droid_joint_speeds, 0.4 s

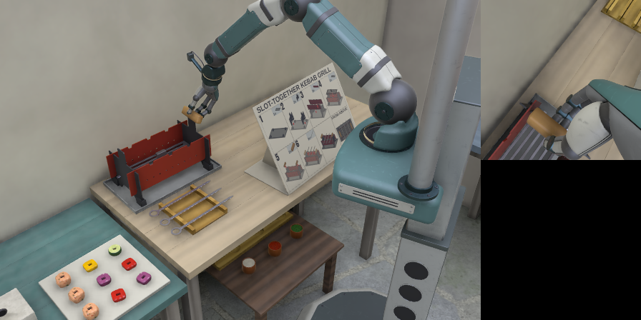R joints 7 47 85 31 106, 707 -56 193, 45 53 -72, -14 -76 -64, 20, tips 15 27 124, 21 62 125, 4 62 125. Torso joints 718. Base. Camera -146 1130 1042, 40 -70 -59, -88 -48 -2

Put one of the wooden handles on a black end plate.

[-0.01, 0.03, -0.01, -0.02, 0.01, 0.95, 0.000, 0.000, 0.000, 0.000, 0.000, 0.000, 0.000, 0.000, 0.000, 0.000, 0.000, 0.000, 0.000]
